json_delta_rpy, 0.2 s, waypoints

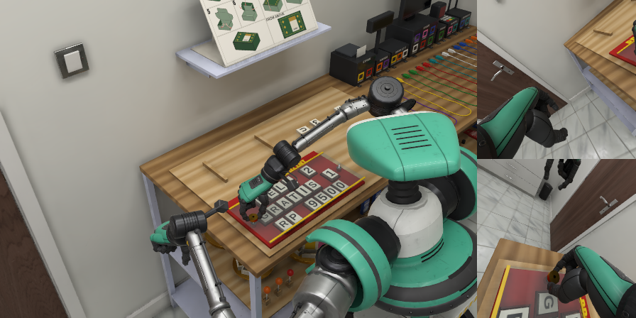R 455 139 898, 0 1 -100, 42 91 1, 11, tips 15 28 124, 15 64 125, 7 45 63, -10 42 56, -22 42 51. L 416 417 982, -1 0 -100, -100 0 1, 25, tips 15 -19 125, 15 -74 125, 6 -44 75, -10 -40 66, -22 -39 60. Base. Camera -317 776 1898, 62 -48 -62, -64 -77 -5

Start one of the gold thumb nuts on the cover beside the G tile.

{"right": {"position": {"x": 0.3, "y": 0.3, "z": -4.8}, "grip": 0.00, "thumb": {"thumb_x": 1.3, "thumb_y": 15.4, "thumb_z": -4.4}, "index": {"index_x": 2.5, "index_y": -15.1, "index_z": -4.6}, "middle": {"middle_x": 0.0, "middle_y": 0.0, "middle_z": -0.1}, "ring": {"ring_x": -0.1, "ring_y": 0.2, "ring_z": -0.3}, "little": {"little_x": 0.6, "little_y": -0.8, "little_z": 0.5}}, "left": {"position": {"x": -0.4, "y": -0.4, "z": -0.6}, "thumb": {"thumb_x": 0.2, "thumb_y": 0.3, "thumb_z": -0.5}, "index": {"index_x": -0.2, "index_y": -0.2, "index_z": 0.0}, "middle": {"middle_x": -0.1, "middle_y": -0.1, "middle_z": -0.2}, "ring": {"ring_x": 0.6, "ring_y": -0.2, "ring_z": -0.3}, "little": {"little_x": 0.7, "little_y": 0.1, "little_z": -0.2}}, "base": {"forward": 0.0, "left": 0.9, "turn_left": 0.0}}
